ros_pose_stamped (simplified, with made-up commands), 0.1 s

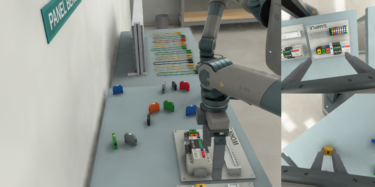R 212 -484 33, 0 0 -100, 81 59 0, 28. L 483 274 247, 0 0 -100, 17 98 0, 128. Base. Camera 766 928 834, -13 -87 -47, -98 18 -6
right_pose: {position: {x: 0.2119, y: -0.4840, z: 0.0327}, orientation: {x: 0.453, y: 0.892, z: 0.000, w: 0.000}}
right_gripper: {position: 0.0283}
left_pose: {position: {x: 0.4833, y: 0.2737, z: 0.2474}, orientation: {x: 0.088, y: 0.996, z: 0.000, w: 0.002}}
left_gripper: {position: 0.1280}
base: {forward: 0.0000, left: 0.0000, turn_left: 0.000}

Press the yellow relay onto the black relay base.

right_pose: {position: {x: 0.2120, y: -0.4842, z: 0.0419}, orientation: {x: 0.453, y: 0.891, z: 0.000, w: 0.000}}
right_gripper: {position: 0.0000}
left_pose: {position: {x: 0.4835, y: 0.2736, z: 0.2472}, orientation: {x: 0.088, y: 0.996, z: -0.001, w: 0.002}}
base: {forward: 0.0000, left: -0.0001, turn_left: 0.000}
